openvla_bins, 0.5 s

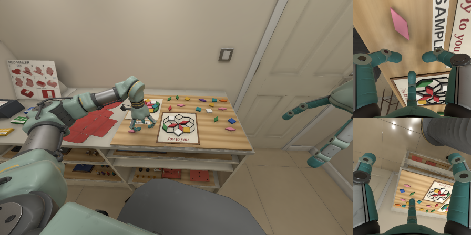R 337 50 278, 0 73 68, -96 -19 20, 142, tips 0 -82 147, 71 41 147, -71 41 147. L -178 50 651, 0 73 68, -31 -65 69, 43, tips 0 30 133, 26 -15 132, -25 -15 133. Base. Camera 524, 0 -73 -68

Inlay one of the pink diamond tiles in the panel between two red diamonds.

127 128 128 128 128 128 255 128 128 128 128 128 128 128 128 128 92 142 132 128 131 130 78 128 128 128 128 128 128 128 128 128 128 128 128
